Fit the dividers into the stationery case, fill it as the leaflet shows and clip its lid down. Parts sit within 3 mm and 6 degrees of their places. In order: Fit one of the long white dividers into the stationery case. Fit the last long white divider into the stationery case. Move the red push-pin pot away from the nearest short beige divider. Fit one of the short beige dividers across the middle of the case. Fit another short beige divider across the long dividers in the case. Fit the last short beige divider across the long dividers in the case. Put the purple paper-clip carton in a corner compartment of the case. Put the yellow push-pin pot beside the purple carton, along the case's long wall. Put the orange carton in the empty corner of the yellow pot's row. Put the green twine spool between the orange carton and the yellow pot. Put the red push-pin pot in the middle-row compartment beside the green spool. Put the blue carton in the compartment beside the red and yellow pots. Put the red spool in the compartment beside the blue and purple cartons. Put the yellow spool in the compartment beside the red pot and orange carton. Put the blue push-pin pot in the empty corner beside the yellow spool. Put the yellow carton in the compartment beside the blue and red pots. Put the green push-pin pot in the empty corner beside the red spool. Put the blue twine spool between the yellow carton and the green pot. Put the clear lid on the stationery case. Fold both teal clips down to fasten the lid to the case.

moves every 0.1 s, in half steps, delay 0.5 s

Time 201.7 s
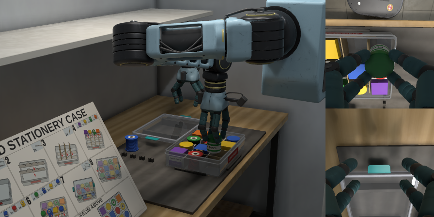C517 R523621666500600500588500453061t519461631i519539631m481539631r481461631e595544648 L536613552500600500453500412024t519520631i519479631m481480631r481519631e484539499

L509542515471500516500e529518592
L509550513475500515500e527520578
L506554504483500509500e521524549
L502554496e513524525
L498546492
L498534494t500496499i500507498m500506499r500493498
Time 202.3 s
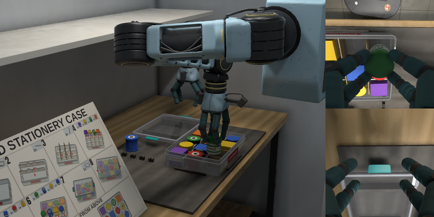C517 R523621666500600500588500453061t519461631i519539631m481539631r481461631e594544648 L536616552496600492453491412024t519520631i519479631m481480631r481519631e487541507

L500522498t500499499i500502499m500502499r500498499
Lt500501500i500499500m500499500r500501500
Lt500503500i500497500m500497500r500503500
Lt500504500i500496500m500496500r500503500
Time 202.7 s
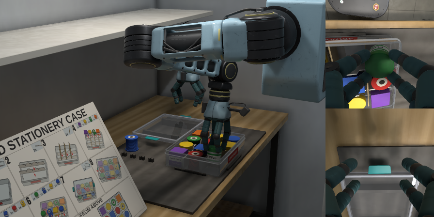C517 R523621667500600500588500453061t519461631i519539631m481539631r481461631e595544648 L537624553491598483454481413024t519520631i519479631m481480631r481519631e490545514

L500496498492500506500t500503500
L500492496483500509500
L498490492483500509500i500497501m500497500r500501500
L499492490i500497501
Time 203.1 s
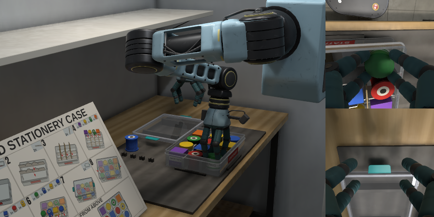C517 R523621667500600500588500453061t519461631i519539631m481539631r481461631e594544648 L537628553491598483454481413026t519521631i519479631m481479631r481521631e490546514

L497496488i500499500r500502500
L497498488
L497500490
L498496494m500500501
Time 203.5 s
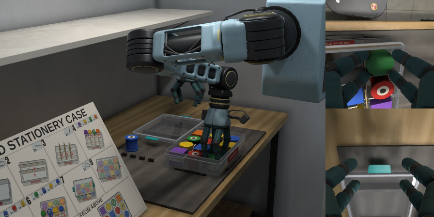C517 R523621666500600500588500453061t519461631i519539631m481539631r481461631e594544648 L536627553489597478455475414032t519524631i519476630m481477630r481523631e491546517

L498478496t499501500
L492458500500498500500t499502500r500502500
L471454516504486500500
L448462533506470498500m500499500
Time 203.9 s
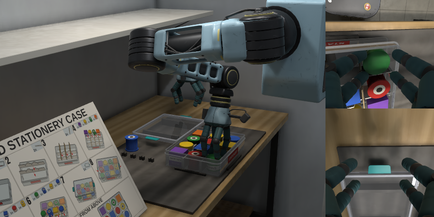C517 R523621667500600500588500453061t519461631i519539631m481539631r481461631e594544648 L536627552487596475455472415033t519524631i519475631m481475630r481524631e491546517

L427474550510458499500
L414482557512452499500i500499501
L410486561512450499500e489492475
L408488561512448499500t500501500i500499500r500501500e493492484
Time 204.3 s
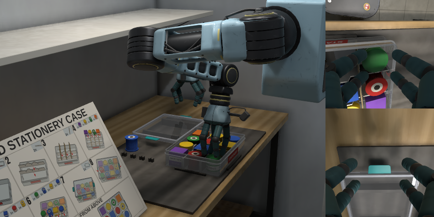C517 R523621667500600500588500453061t519461631i519539631m481539631r481461631e594544648 L535623552487596475456472415034t518525631i519475631m481475631r481525631e490543515

L408490561512448499500
L408492561514448499500m500499500
L408494561514448501500
L408498561514448503500t500501500i500499500r500501500
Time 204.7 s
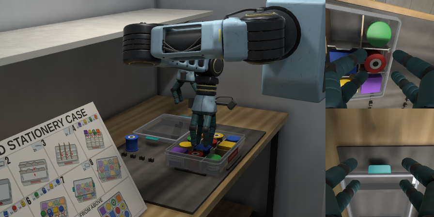C517 R523621667500600500588500453061t519461631i519539631m481539631r481461631e594544648 L524619559493597478475477406035t518525631i519474631m481474631r481526631e488542510

L408500561514448505500
L408504561514450505500e510510527
L410506561512450507500e514506531
Re496496498 L410508561512448507500t500501500i500499500m500499499r500501500
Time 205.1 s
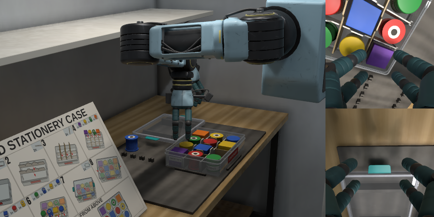C517 R523621667500600500588500453061t519461631i519539631m481539631r481461631e595544648 L510617570500598482502482402036t518526631i519474631m481474631r481526631e487541509

L410508561512448507500
L412508561514448507500m500499500
L419510555512454507500
L433508546510460507500
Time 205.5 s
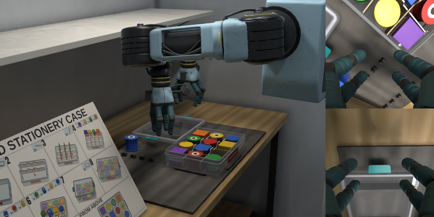C517 R523621667500600500588500453061t519461631i519539631m481539631r481461631e595544648 L495618580503599489530489405038t518527631i519473631m481473631r481527631e489543512

L456506529508474506500
hold
L494502504
hold
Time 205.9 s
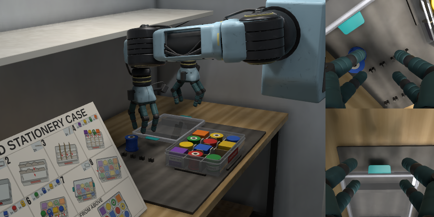C517 R523621667500600500588500453061t519461631i519539631m481539631r481461631e594544648 L481619590502600496556495417039t518528631i519472631m481472631r481528631e493545520

hold
hold
L500514498
L500530498
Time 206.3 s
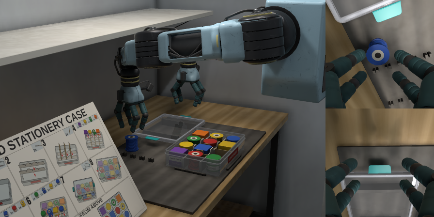C517 R523621667500600500588500453061t519461631i519539631m481539631r481461631e595544648 L474620595500600500567499426039t518528631i519472631m481472631r481528631e495546524

L500540498
L502542498
L502536496
L502528496t500496500i500505500m500505500r500495500
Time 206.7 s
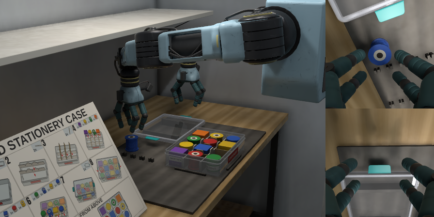C517 R523621667500600500588500453061t519461631i519539631m481539631r481461631e594544648 L473621595500600500567500426039t518528631i519472631m481472631r481528631e496547524

L502518496
L502510496t500496500m500505500r500495500
Lt500496500i500504500m500505500r500495500
Lt500496500i500504500m500505500r500495500
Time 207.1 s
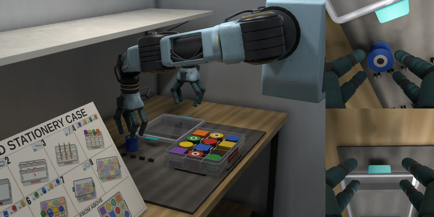C517 R523621667500600500588500453061t519461631i519539631m481539631r481461631e594544648 L473627596500600500567500426039t518528631i519472631m481472631r481528631e498550526

Lt500496500i500504500m500505500r500495500
L500496496t500499500i500502499m500503499r500497499
L500486496t500496499i500507498m500508497r500493498
L500468496t500495498i500510497m500511496r500490497
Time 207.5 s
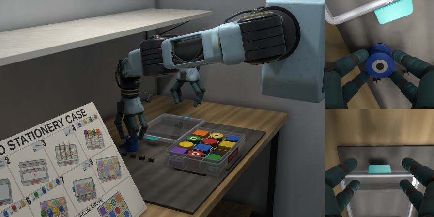C517 R523621667500600500588500453061t519461631i519539631m481539631r481461631e594544648 L473630595500600500567500426030t518523631i519477631m481477631r481523631e499552526

L502442496m500510497
L504424496e481458487
L513420491500506500500i500508498
L527428486500512498500
L552452473500526498500
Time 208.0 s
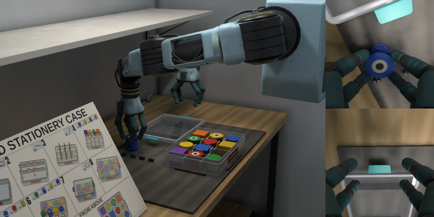C517 R523621667500600500588500453061t519461631i519539631m481539631r481461631e594544648 L473628595500600500567500426026t518522631i519479631m481480631r481521631e498551526

L574472462500536498500
L591488455500546500500
L599492452500550500500e478488459
L603492450498552498500e482484461
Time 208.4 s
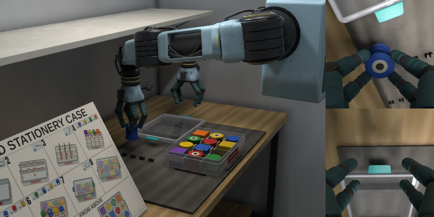C517 R523621667500600500588500453061t519461631i519539631m481539631r481461631e595544648 L475617595499600500565501424026t518522630i519479631m481480631r481520631e494544522

L605488450498552498500
L603488450498552498500
L603490450498552498500
L605492450500554498500
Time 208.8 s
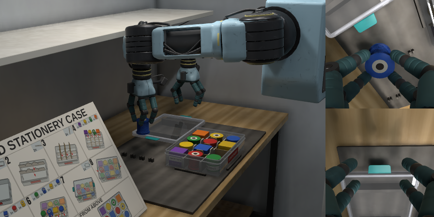C517 R523621667500600500588500453061t519461631i519539631m481539631r481461631e594544648 L487613589499600501548501412026t518522630i519479631m481480631r481520631e489541514

L605494450500554498500
L605496452500554498500e500492500
L605496452498552500500e502494506
L603496452498552500500e503492512
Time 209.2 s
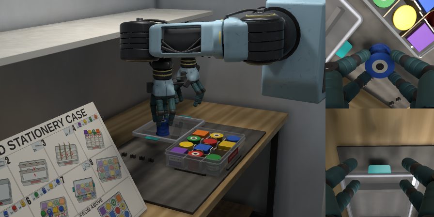C517 R523621667500600500588500453061t519461631i519539631m481539631r481461631e594544648 L503612582499600500521500402026t518521630i519479631m481480631r481520631e487539509

L605496450498552498500
L603496452500552498500
L599498454500550498500
L578510463500540500500
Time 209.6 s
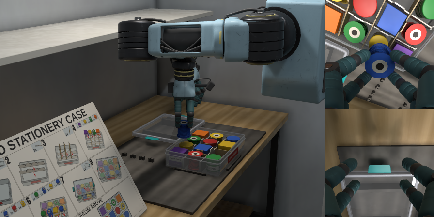C517 R523621667500600500588500453061t519461631i519539631m481539631r481461631e594544648 L519611574499600501492501400026t518521630i519479631m481480631r481520631e487538507

L556520471498528500500
L531520484498516500500
hold
L504506496500502498500
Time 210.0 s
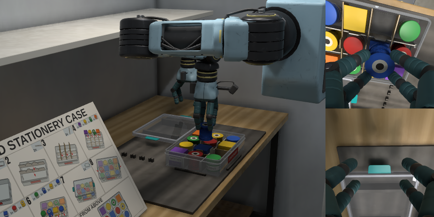C517 R523621667500600500588500453061t519461631i519539631m481539631r481461631e594544648 L535610567500600501465500406026t518521630i519479631m481480631r481520631e487538510

hold
hold
hold
hold
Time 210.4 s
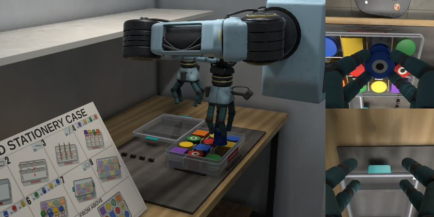C517 R523621667500600500588500453061t519461631i519539631m481539631r481461631e594544648 L542613564499600500454499411026t518521630i519479631m481480631r481520631e489540513

hold
hold
hold
hold
L500516496
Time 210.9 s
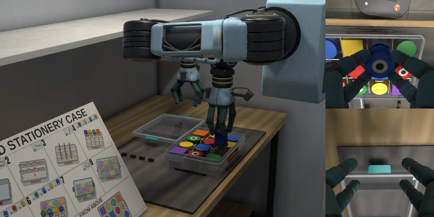C517 R523621667500600500588500453061t519461631i519539631m481539631r481461631e594544648 L542613564500600500454500411026t518521630i519479631m481480631r481520631e489540513

L500534496
L500550496
L500558496
L500558498
L500554498
L500542498
L502532496t500496499i500506498m500506498r500493497e504510504
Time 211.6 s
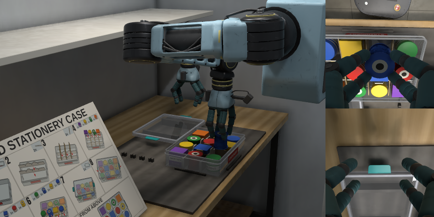C517 R523621667500600500588500453061t519461631i519539631m481539631r481461631e594544648 L542617564500600500454500411026t518521630i519479631m481480631r481520631e489542513

L500520496t500499500i500502500m500502500r500498500
Lt500501500i500499500m500499500r500501500
L500504498t500503500i500497500m500497500r500503500
L500498498
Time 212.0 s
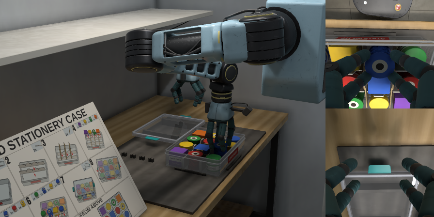C517 R523621667500600500588500453061t519461631i519539631m481539631r481461631e594544648 L542626564500600500454500411026t518521630i519479631m481480631r481520631e490547514

L502478498
L500458498500502500500i500499500r500501500
L492446504500508500500i500498500m500498500r500503500
L479448511500518500500t500502500i500497500m500497500r500504500
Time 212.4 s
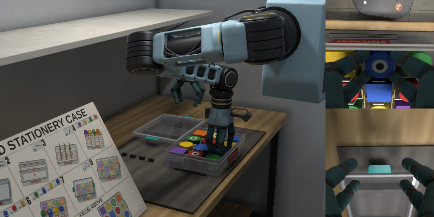C517 R523621667500600500588500453061t519461631i519539631m481539631r481461631e594544648 L542629564500600500454500411029t519523631i519478631m481478631r481522631e490547514

L465462522500530500500m500497500
L452476531500540500500t500503500i500497500m500496500r500503500
L444486537500548500500
L440490539502550500500t500503500i500497500m500497500r500503500
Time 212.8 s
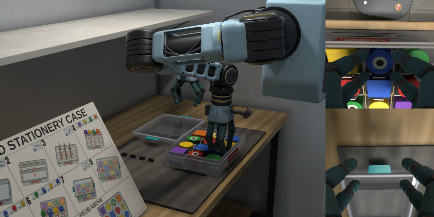C517 R523621667500600500588500453061t519461631i519539631m481539631r481461631e594544648 L542624564500600500453500412032t519525630i519476631m481476631r481524631e490545514

L438490538502552500500r500502500
L438492536502552502500t500503501i500497500m500497500r500503500
L438492536500552502500m500498500r500502500
L440494539500552502500t500503500i500497500m500497500r500503500e502488506
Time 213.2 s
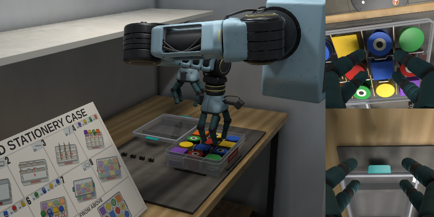C517 R523621667500600500588500453061t519461631i519539631m481539631r481461631e594544648 L535619568500600500437500422038t519527630i519473631m481472631r481528631e489541513

L440496539500552500500r500502500e503488510
L440496539502552500500t500502500i500497500m500497500r500503500e505496512
L438498538502550500500r500502500e505500512
L438498538502550502500t500502500i500497500m500497500r500503500
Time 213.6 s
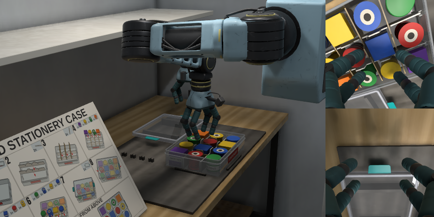C517 R523621667500600500588500453061t519461631i519539631m481539631r481461631e594544648 L525618575500600500418500443044t519531631i519470631m481470631r481530631e488540512

L438502538502552502500
L440502539502552502500t500503500i500497500m500497500r500503500
L440504539502552500500t500502500
L440504539502552500500t500503500i500497500m500497500r500503500
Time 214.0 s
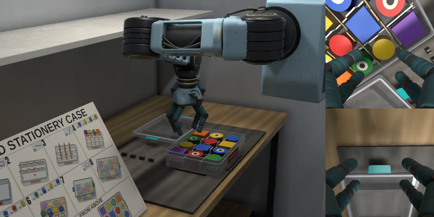C517 R523621667500600500588500453061t519461631i519539631m481539631r481461631e594543648 L516617581501600500405501468049t519533631i519467631m481467631r481533631e489538514

L440504537500552500500m500498500r500502500
L438506536500552502500t500502500i500497500m500498500r500503500
L438506536502552502500i500498500m500498500r500502500
L440506537502550502500t500502500i500498500m500498500r500502500
